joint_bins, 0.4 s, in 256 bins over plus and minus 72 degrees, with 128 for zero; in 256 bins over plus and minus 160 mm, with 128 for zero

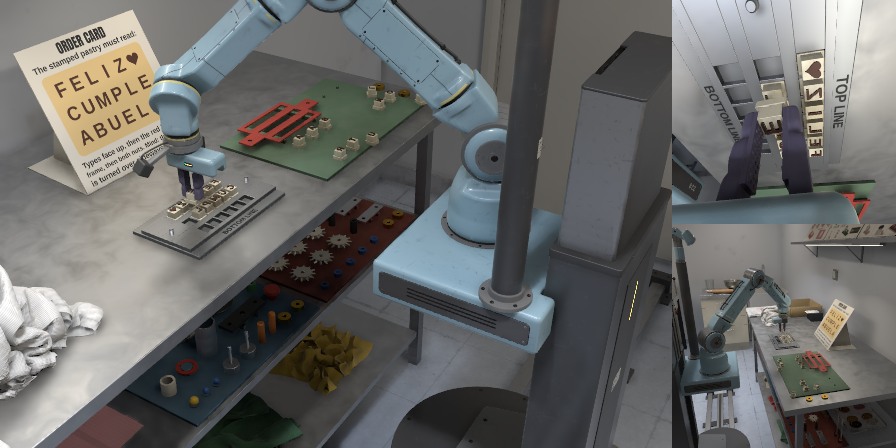R joints -26 40 11 93 -25 57 112, 521 301 924, -1 0 -100, 100 6 -1, 17. Torso joints 502. Base. Camera -457 1304 1739, 46 -70 -55, -84 -54 -1

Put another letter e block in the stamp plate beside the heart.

125 131 127 127 129 125 136 35 128 128 128 128
